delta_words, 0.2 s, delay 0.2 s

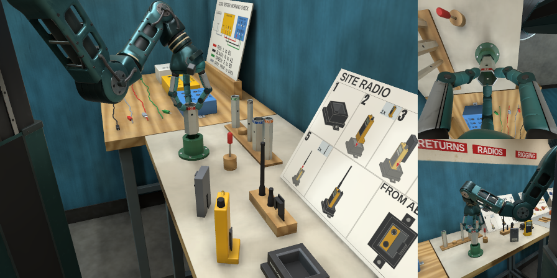R -69 327 952, 0 100 0, -94 0 34, 30, tips 0 -24 152, 20 12 151, -20 12 152. Base. Camera 482, -2 42 91, 100 5 0

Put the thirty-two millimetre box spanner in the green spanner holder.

R left 1 down 15 near 1 tipnear 1 ccw 4 tipright 1 close 15t500515493i482490490m520490490 B500500500
